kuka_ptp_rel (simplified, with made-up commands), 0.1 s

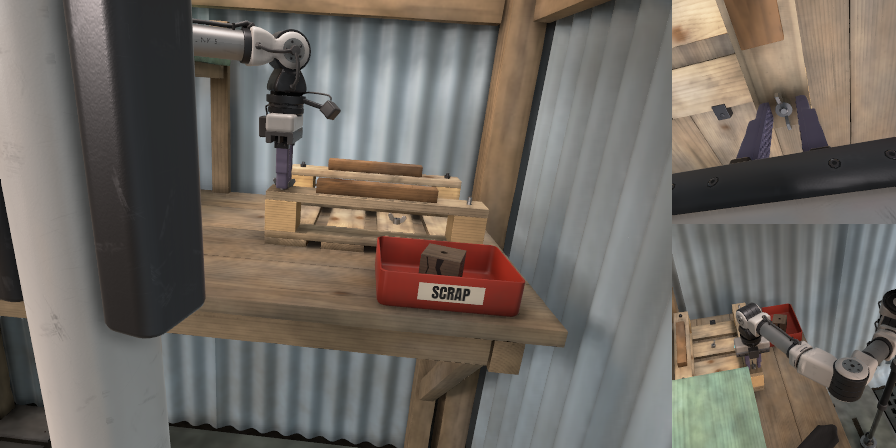R joints -60 103 87 107 -103 -89 28, 715 48 919, 0 0 -100, -97 -26 0, 26. Torso joints 580. Base. Camera -11 -298 1091, 91 30 -30, 33 -94 7

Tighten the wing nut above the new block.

GRIP(0.0)
